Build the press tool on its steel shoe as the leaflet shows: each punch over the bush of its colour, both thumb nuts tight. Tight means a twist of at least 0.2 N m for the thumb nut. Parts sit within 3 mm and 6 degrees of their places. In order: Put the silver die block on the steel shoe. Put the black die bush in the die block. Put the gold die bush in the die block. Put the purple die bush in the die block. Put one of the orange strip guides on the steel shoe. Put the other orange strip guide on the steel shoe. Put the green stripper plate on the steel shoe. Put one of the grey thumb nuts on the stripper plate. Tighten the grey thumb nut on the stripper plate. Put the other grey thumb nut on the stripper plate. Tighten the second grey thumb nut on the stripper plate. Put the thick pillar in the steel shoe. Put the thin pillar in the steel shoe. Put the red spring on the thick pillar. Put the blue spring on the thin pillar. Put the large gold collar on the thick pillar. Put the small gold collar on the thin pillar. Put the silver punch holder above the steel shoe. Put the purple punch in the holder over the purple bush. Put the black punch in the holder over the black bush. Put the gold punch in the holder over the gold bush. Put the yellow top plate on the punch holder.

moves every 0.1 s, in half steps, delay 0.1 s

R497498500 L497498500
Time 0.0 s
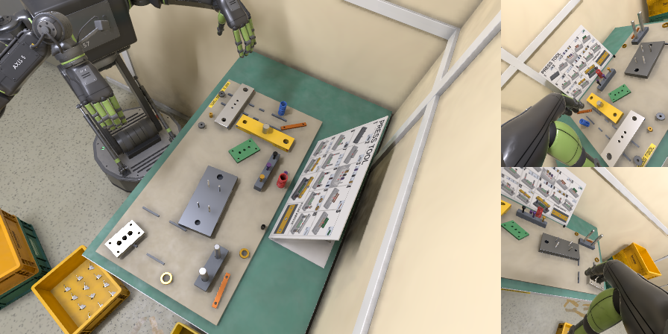C562 R419676386500600500566500425096t515488623i521606624m504606625r487607622l472604602e343665375 L498670452500600500434500575096t515512623i521394624m504394625r487393622l472396602e490679518

E495510
E483532
E470557
R497498503 E464567
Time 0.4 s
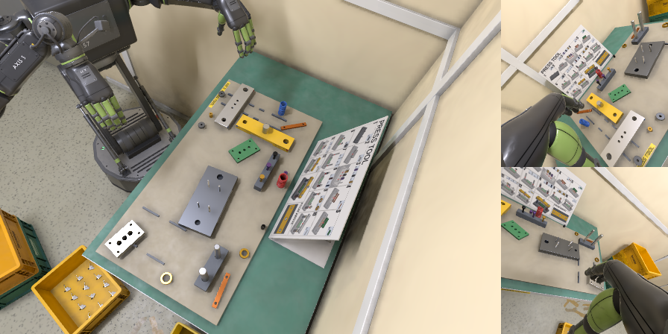C562 R419676386500600500566500425096t515488623i521606624m504606625r487607622l472604602e343665375 L498670451500600500434500575096t515512623i521394624m504394625r487393622l472396602e490679518

E471555
hold
hold
hold
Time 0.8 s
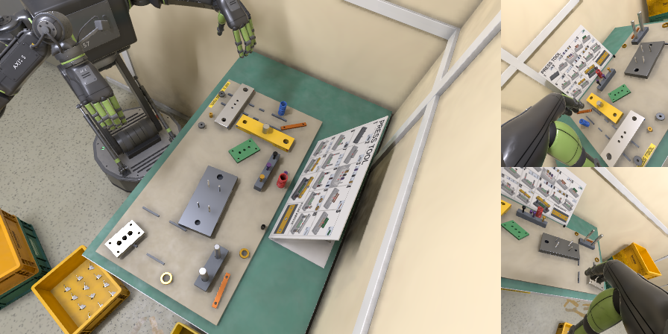C562 R419676386500600500566500425096t515488623i521606624m504606625r487607622l472604602e343665375 L498670452500600500434500575096t515512623i521394624m504394625r487393622l472396602e490679518

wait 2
R497498500
hold
B503498502
B509493508
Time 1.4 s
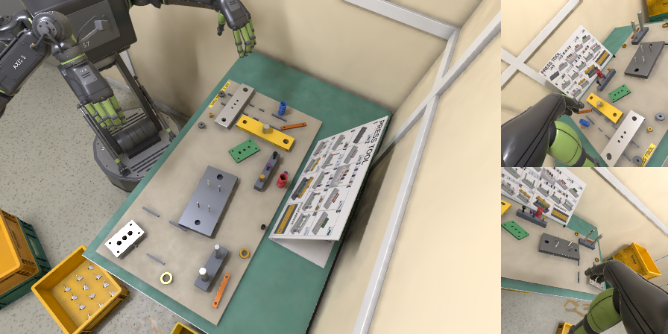C562 R419675386500600500566500425096t515488623i521606624m504606625r487607622l472604602e343665375 L498670452500600500434500575096t515512623i521394624m504394625r487393622l472396602e490679518

L498498499 B518487516
B527481523
B535475529
B542471535
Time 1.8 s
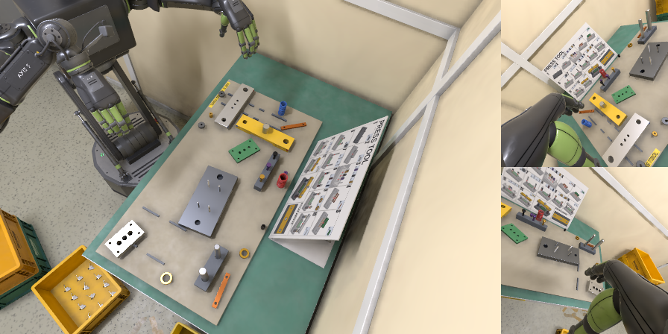C562 R426675379500600500570500428096t515488623i521606624m504606625r487607622l472604602e349666365 L501670449500600500430500572096t515512623i521394624m504394625r487393622l472396602e490679514

B548468540
B552465543
B553464545
B554464545
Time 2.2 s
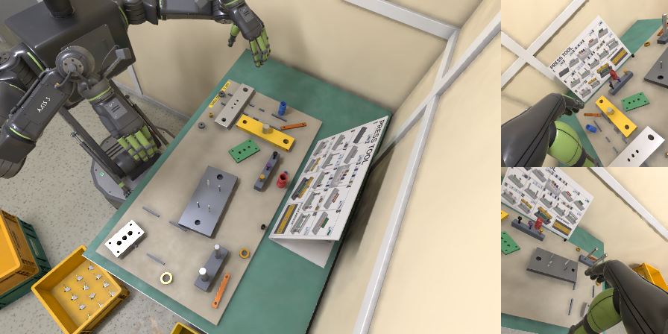C562 R444676361500600500578500438096t515488623i521606624m504606625r487607622l472604602e368666340 L510670440500600500422500562096t515512623i521394624m504394625r487393622l472396602e490679505

B553464544
B550466542
B546469539
B540473534
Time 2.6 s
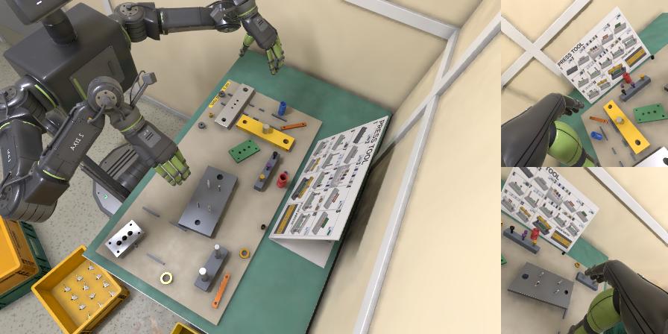C562 R465676345500600500586500449096t515488623i521606624m504606625r487607622l472604602e393665314 L520670432500600500414500551096t515512623i521394624m504394625r487393622l472396602e492679495

B532478527
B524483520
B516489514
B507495506
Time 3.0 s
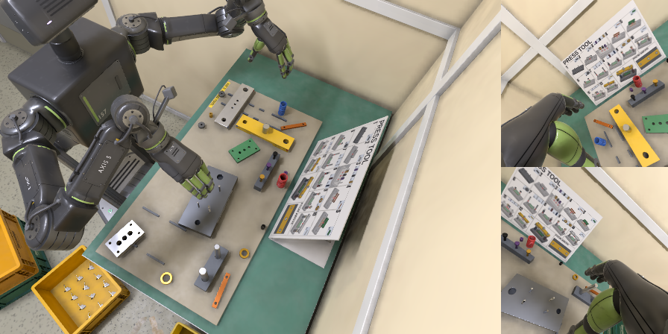C562 R478676338500600500590500455096t515488623i521606624m504606625r487607622l472604602e411665300 L527670429500600500410500545096t515512623i521394624m504394625r487393622l472396602e494679488

hold
hold
hold
hold
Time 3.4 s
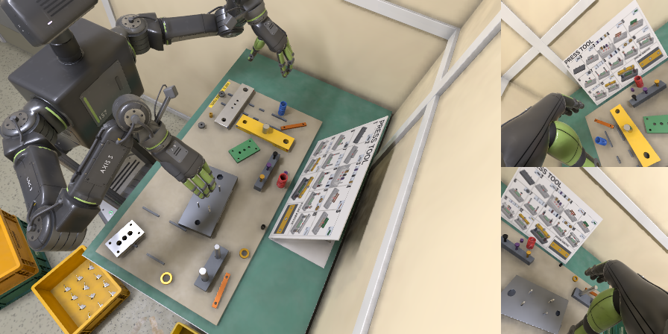C562 R479675338500600500590500456096t515488623i521606624m504606625r487607622l472604602e413665298 L527670430500600500410500544096t515512623i521394624m504394625r487393622l472396602e494679487

hold
hold
hold
hold
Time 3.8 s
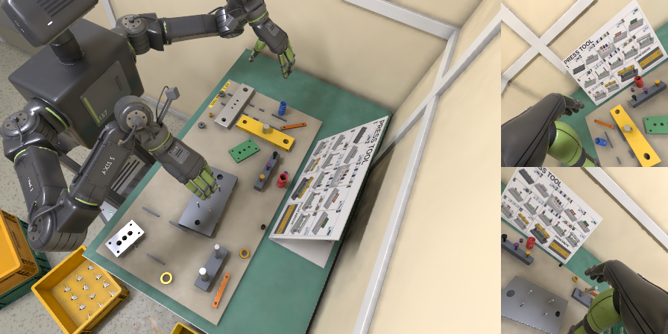C562 R479676338500600500590500456096t515488623i521606624m504606625r487607622l472604602e413665298 L527671429500600500410500544096t515512623i521394624m504394625r487393622l472396602e494679487

hold
hold
R497500499 L497500499
Re499498498 Le499498503
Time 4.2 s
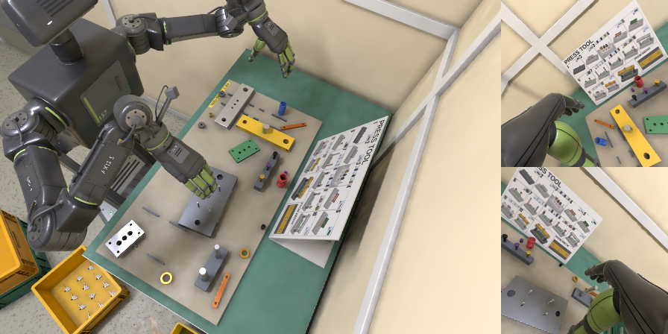C562 R479676338500600500590500456096t515488623i521606624m504606625r487607622l472604602e413665298 L527670429500600500410500544096t515512623i521394624m504394625r487393622l472396602e494679487

Re498494496 Le496494506
Re497490495 Le498490510
Re495490494 Le495490512
R498502501e495488494 Le494488514
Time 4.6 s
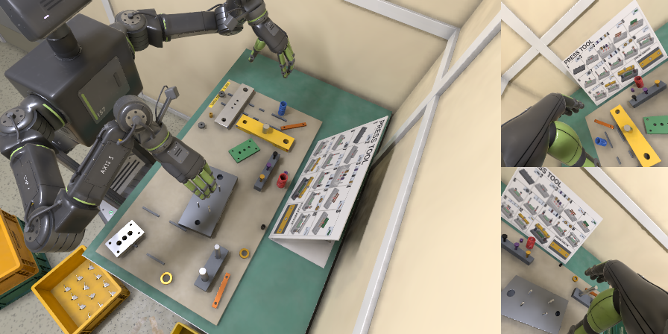C562 R479676338500600500590500456096t515488623i521606624m504606625r487607622l472604602e413664297 L527671429500600500410500544096t515512623i521394624m504394625r487393622l472396602e494678489

Re495484494 Le492486515
R497500499e493484495 L497500499e491488513
Re493484495 Le490484516
Re493484495 Le490482516
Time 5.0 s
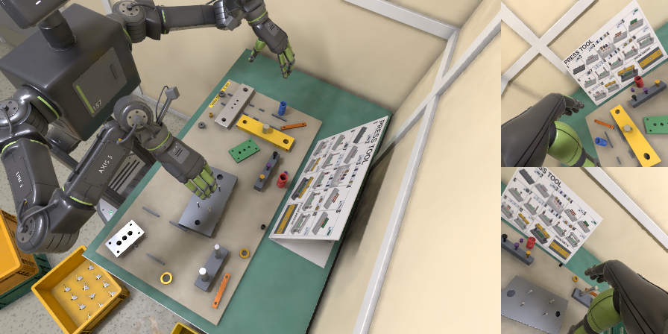C562 R479676338500600500590500456096t515488623i521606624m504606625r487607622l472604602e412661296 L527671429500600500410500544096t515512623i521394624m504394625r487393622l472396602e492675492

Re494484496 Le489482514
Re494484496 Le491482513
R497496499e494484496 Le492484511
Re496488497 Le493488508
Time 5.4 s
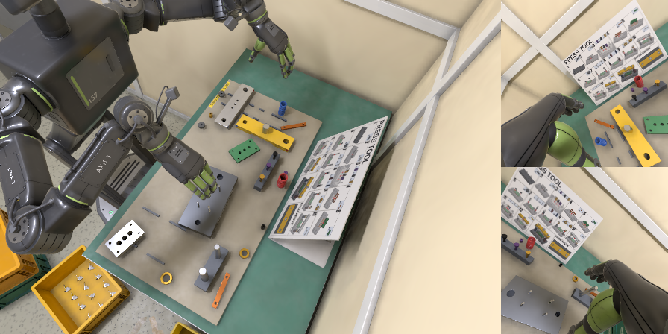C562 R479676338500600500590500456096t515488623i521606624m504606625r487607622l472604602e410657295 L527671429500600500410500544096t515512623i521394624m504394625r487393622l472396602e490671496

Re497490499 L498494501e495488507
Le497492504
hold
hold
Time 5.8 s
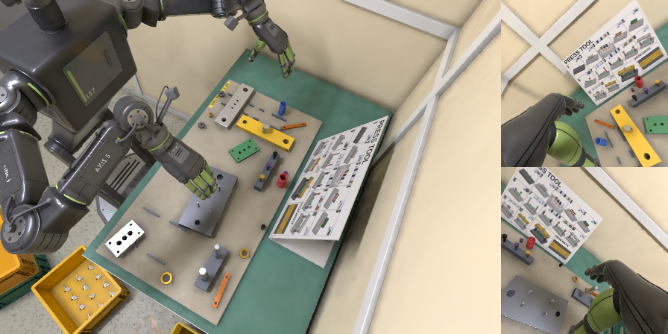C562 R479676338500600500590500456096t515488623i521606624m504606625r487607622l472604602e409655294 L527671429500600500410500544096t515512623i521394624m504394625r487393622l472396602e489669497

hold
Re500498500 L496498500e500498500
Re497494499 Le496494502
Re497490499 L497498499e494490505
Re497490499 Le494486505
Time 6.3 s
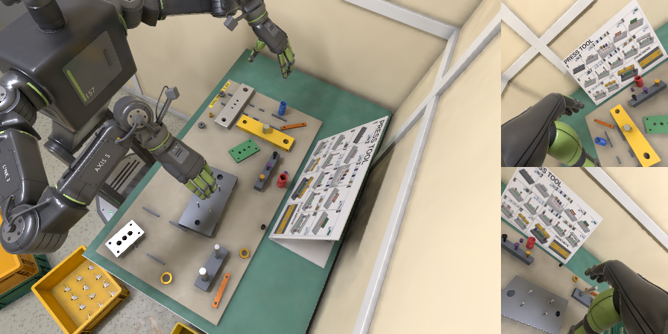C562 R479676338500600500590500456096t515488623i521606624m504606625r487607622l472604602e409654294 L527671429500600500410500544096t515512623i521394624m504394625r487393622l472396602e488668498

L497498499
R496498500
hold
hold
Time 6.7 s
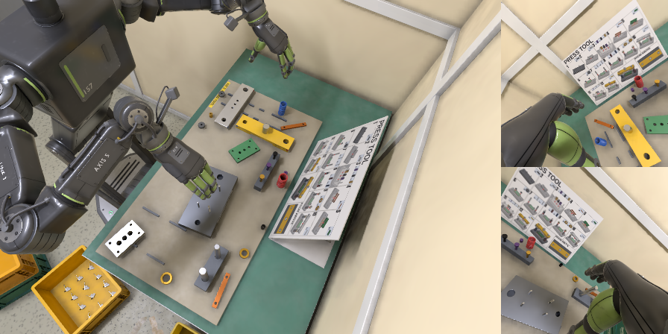C562 R479676338500600500590500456096t515488623i521606624m504606625r487607622l472604602e408653294 L527671429500600500410500544096t515512623i521394624m504394625r487393622l472396602e487667499

hold
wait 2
Rr500499500
Ri501500500m501500500r500482501l500495503
Ri502500500r501452490l503467506
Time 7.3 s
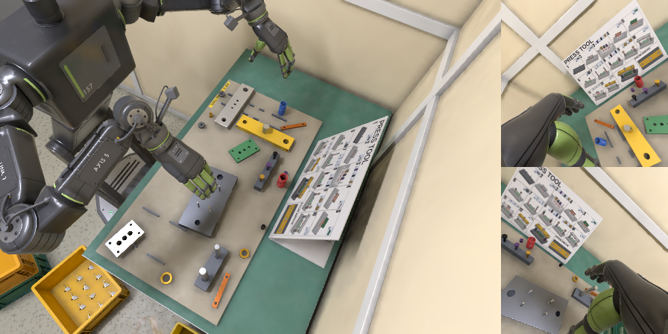C562 R479676338500600500590500456096t515488623i521606624m504606625r487605622l472604602e408653294 L527671429500600500410500544096t515512623i521394624m504394625r487393622l472396602e487667499

Ri502500500m502500500r502439461l507440489
Rr502459450l507445459
Rr501485463l502473455
Rr501498482l501496474
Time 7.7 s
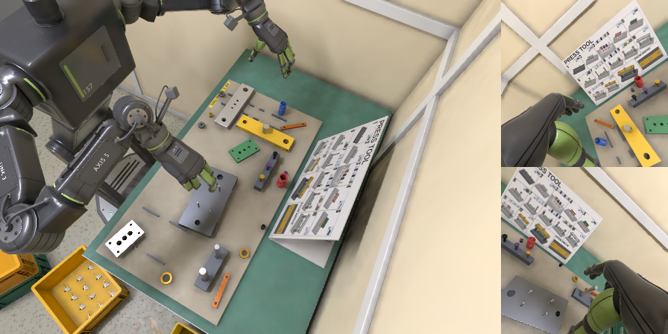C562 R479676338500600500590500456096t515488623i523605624m506606625r489541578l479538578e408653294 L527671429500600500410500544096t515512623i521394624m504394625r487393622l472396602e487667499

Rl500501491
Rt500504501i500494501m500495500r500500496l501501496
R486506494500502500500t500511501i500492501m500489500
R471516486500504500500t500508501i500493501m500495500
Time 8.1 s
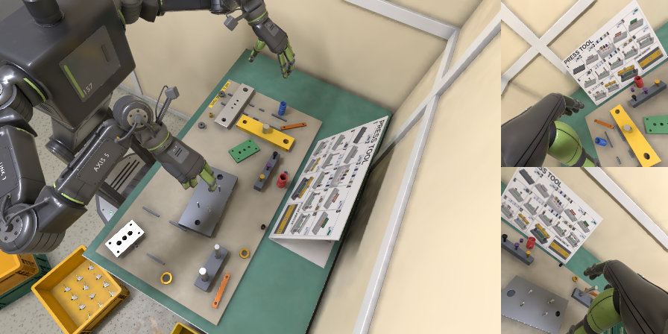C562 R479676338500600500590500456096t515491624i523601625m506603625r490540567l479539561e408653294 L527671429500600500410500544096t515512623i521394624m504394625r487393622l472396602e487667499

R454526474500506500500t500505500i501496500m500495500
R440534465500506500500t500507501i500496500m500496500r500500499l500500499
R435540463500508500500t500501500i500499500m500497500r501500500
R434542466500508500500e422512478
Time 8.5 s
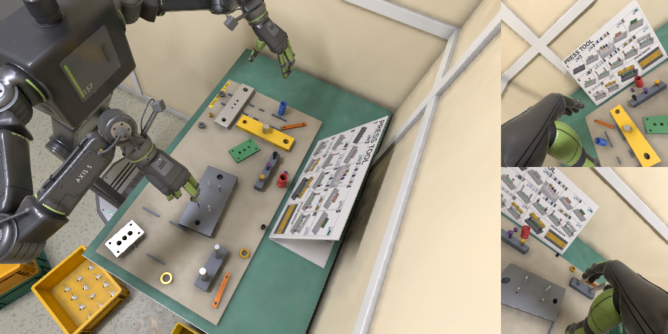C562 R469683332500600500588500452079t515500625i524594626m506595625r490540566l479540560e399656290 L527670429500600500410500544096t515512623i521394624m504394625r487393622l472396602e487667499

R438544468500508500500e420508482
R441544471500508500500r499500500
R442548473500508500500
R442550473500508500500
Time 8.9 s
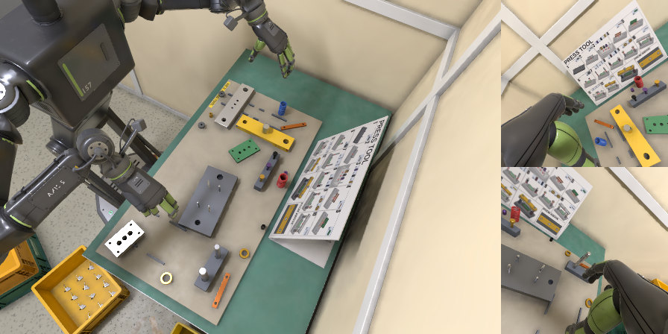C562 R455693325500600500584500446082t515499624i523596626m506595625r490540566l479539559e381659286 L527670429500600500410500544096t515512623i521394624m504394625r487393622l472396602e487666499

R444550472500508500500
R446550471500508500500
R447550475500508500500
R447552479500508500500
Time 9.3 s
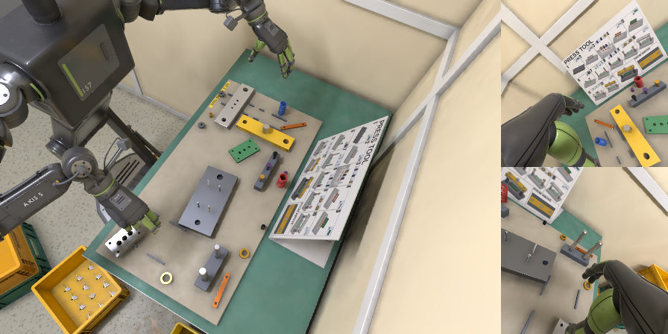C562 R443704318501600500581500441082t515498624i523596626m506595625r490540566l479539559e363659286 L527670429500600500410500544096t515512623i521394624m504394625r487393622l472396602e487666499

R450554480500510500500
R454556483500510500500
R462548485500508500500
R472536489500506500500
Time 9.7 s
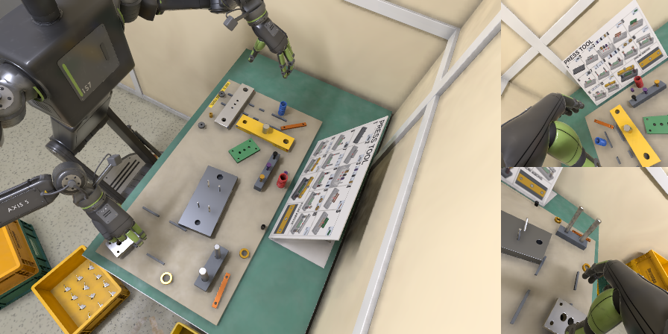C562 R433717314500600500577500436082t515498624i523596626m506595625r490540566l479539559e351657288 L527670429500600500410500544096t515512623i521394624m504394625r487393622l472396602e487666499

R484518495
hold
hold
R501498502
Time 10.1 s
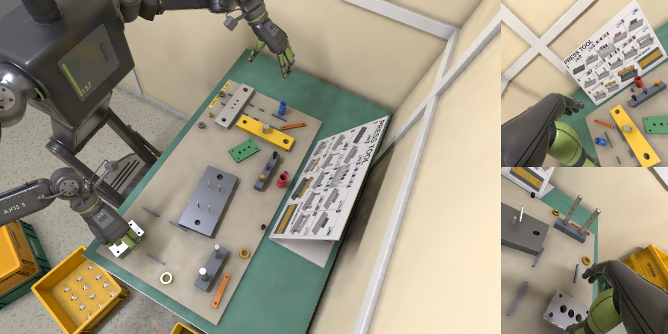C562 R430720313500600500575500434082t515498624i523596626m506595625r490540566l479539559e347656289 L527670429500600500410500544096t515512623i521394624m504394625r487393622l472396602e487666499

R498500501
R487512497
R476528496500498500500
R478538495
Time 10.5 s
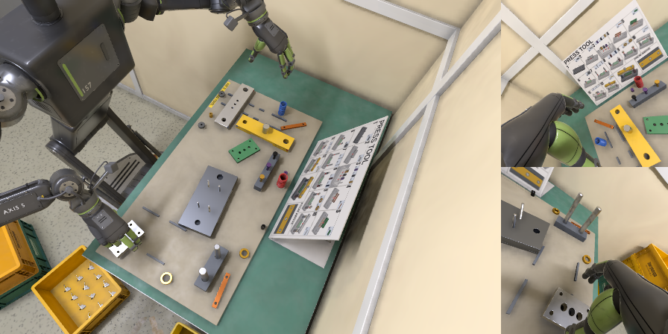C562 R429723312500600500576500434082t515498624i523596626m506595625r490540566l479539559e346656289 L527670429500600500410500544096t515512623i521394624m504394625r487393622l472396602e487666499

R485540496
R491542500
R496542500
R496526500
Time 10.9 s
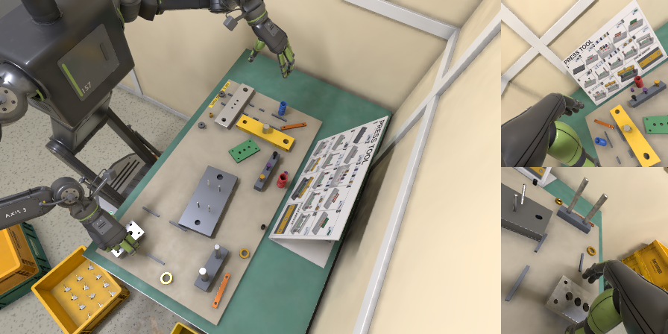C562 R426732312500600500576500435082t515498624i523596626m506595625r490540566l479539559e345657289 L527670429500600500410500544096t515512623i521394624m504394625r487393622l472396602e487666499

R498508501
hold
hold
hold
hold
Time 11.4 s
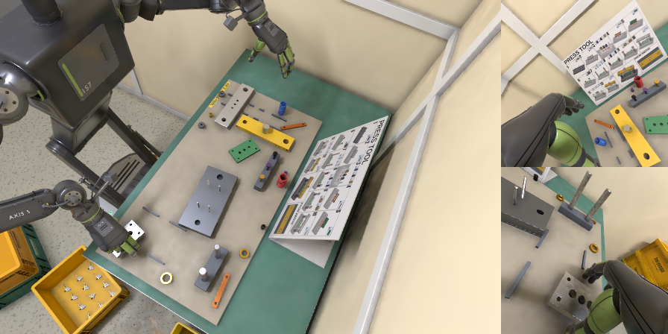C562 R426735312500600500576500435082t515498624i523596626m506595625r490540566l479539559e346658289 L527670429500600500410500544096t515512623i521394624m504394625r487393622l472396602e487666499

R498496501
hold
R498496501
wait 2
Rt500505500i500496500m500495500
Rt500512500i500489500m500488500
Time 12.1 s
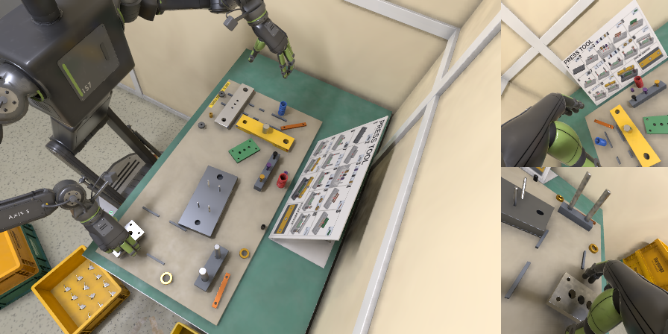C562 R426734312500600500576500435082t515498624i523596626m506595625r490540566l479539559e345658289 L527670429500600500410500544096t515512623i521394624m504394625r487393622l472396602e487666499

Rt500512500i500489500m500488500
Rt500511500i500489500m500488500
Rt500509500i500490500m500495500
Rt500498500i500495500m500495500
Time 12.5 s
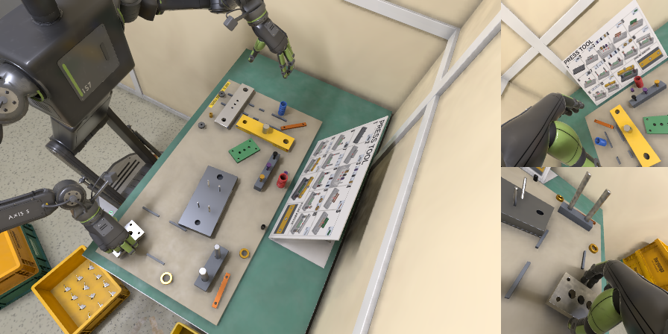C562 R426734312500600500576500435058t515510624i523583626m506581625r490540566l479539559e345658289 L527670429500600500410500544096t515512623i521394624m504394625r487393622l472396602e487666499

R498498501t500504499
Rt501523496i499490498m500489497r500501498l500500498
Rt503541490i499482496m500482494r500500497
Rt504546487i498479496m500478493r500500497l501500497
Ri498477495m499477492r500500497
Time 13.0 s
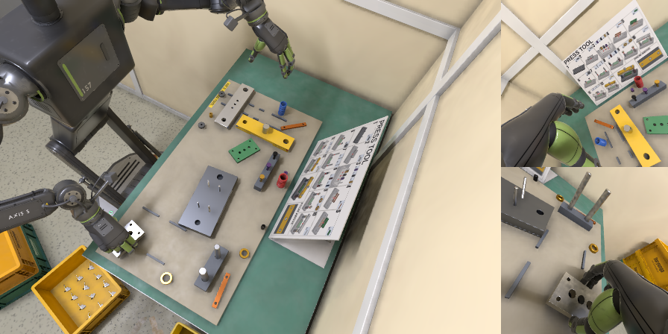C562 R426734312500600500576500435052t515512624i524579625m506579625r490540564l478540558e345658289 L527670429500600500410500544096t515512623i521394624m504394625r487393622l472396602e487666499

Rt503541489i498479496m499479494r500500497l501501498
R498490501t502536491i499481497m499481495r500500497l500500498
R499482503t502531494i499484498m500484496r500500497l500500498
R501476502t501526496i499487498m500486497r500501497l500500498
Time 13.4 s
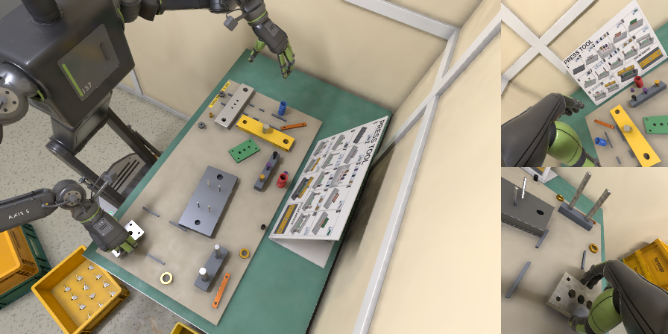C562 R426734312500600500576500435052t515512624i524579625m506579625r490540561l479540555e345658289 L527670429500600500410500544096t515512623i521394624m504394625r487393622l472396602e487666499

R501476502t501521497i499490498m500488497r500501497l500501498
R499478503t501517498i499492499m499490498l500501498
R499484503t501516498i499493499m499491498r500501498
Rt501521497i499491499m499490497l500501499
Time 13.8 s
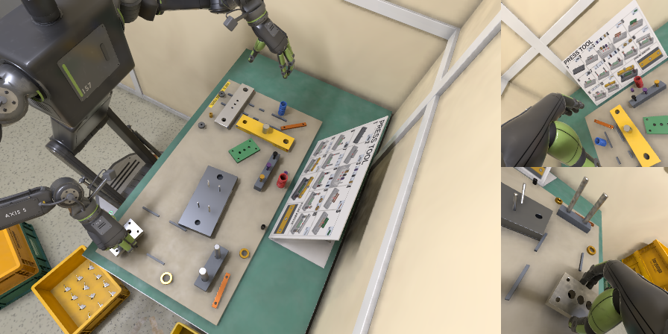C562 R426731312500600500576500435053t515511625i524578625m507579626r490541557l478541552e345657289 L527670429500600500410500544096t515512623i521394624m504394625r487393622l472396602e487666499

Rt502530495i499487498m500486496r500502499
R501492502498498501500t502534493i499484497m500483495
R507480505500496500500
R518464509500492500500t502532493
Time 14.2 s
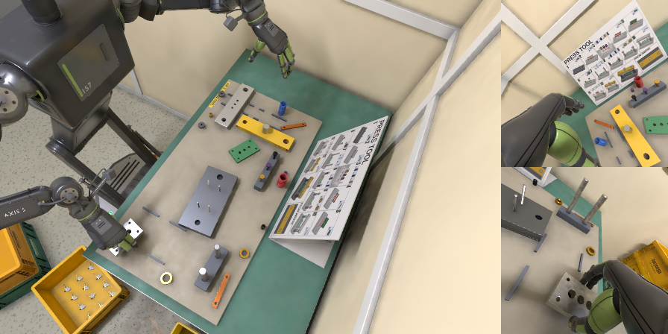C562 R426730312500600500576500435052t516511625i524579626m506579626r490543556l478542551e345657289 L527670429500600500410500544096t515512623i521394624m504394625r487393622l472396602e487666499

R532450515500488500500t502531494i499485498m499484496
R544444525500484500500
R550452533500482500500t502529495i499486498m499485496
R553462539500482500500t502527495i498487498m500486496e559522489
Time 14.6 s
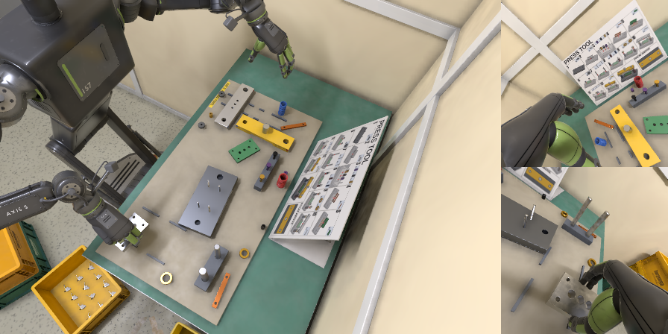C562 R433722315500600500582500442052t516511625i524578626m506578626r490543556l478542551e348658288 L527670429500600500410500544096t515512623i521394624m504394625r487393622l472396602e487666499

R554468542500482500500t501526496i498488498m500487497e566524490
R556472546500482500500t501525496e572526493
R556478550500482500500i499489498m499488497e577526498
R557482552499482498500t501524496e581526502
